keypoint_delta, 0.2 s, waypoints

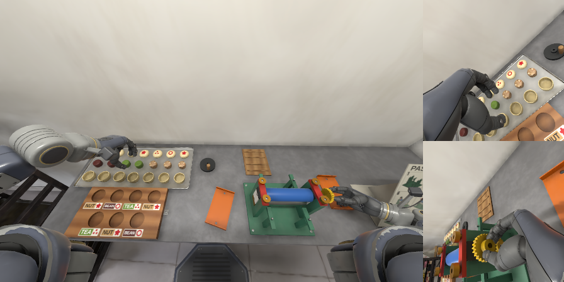R 477 560 211, -100 4 2, 4 50 86, 17, tips 16 29 125, 22 61 126, 10 61 126, -10 43 56, -22 42 51. L -304 426 292, 0 100 0, -18 0 -98, 40, tips 15 -19 125, 24 -75 126, 6 -75 125, -10 -40 66, -21 -39 60. Base. Head 0 48. Camera 1528, 0 75 67, 100 0 0

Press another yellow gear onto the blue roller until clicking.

R497500504501512509500499482t505535485i498481493m496482491r500500500l501499500 L500500500t500500500i500500500m500500500r500500499l500500499 B500500500
